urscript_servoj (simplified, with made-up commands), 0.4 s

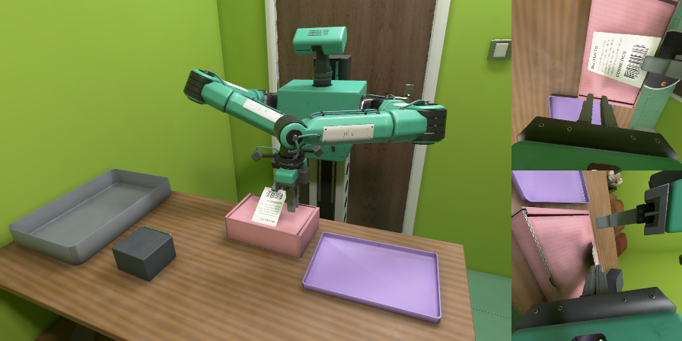R joints 116 13 -112 118 48 -85 27, 593 6 139, 86 -5 -50, 50 -4 86, 0. L joints 104 21 -94 77 102 -95 -36, 665 83 139, -1 1 -100, -100 4 1, 14. Torso joints 529. Base. Camera 1399 345 621, -81 -40 -43, -42 91 -7
right: servoj([2.0293, 0.2280, -1.9599, 2.0621, 0.8347, -1.4892, 0.4682])
right: rq_move(255)
left: servoj([1.8175, 0.3678, -1.6434, 1.3469, 1.7878, -1.6495, -0.6279])
left: rq_move(222)
set_torso([0.529])
set_base([0.000, 0.000, 0.0000])

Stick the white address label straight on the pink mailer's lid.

right: servoj([1.9843, 0.2014, -1.9904, 2.0951, 0.7842, -1.5264, 0.5362])
left: servoj([1.7816, 0.2053, -1.6459, 1.2500, 1.7688, -1.6159, -0.5865])
set_base([0.000, 0.000, -0.0002])
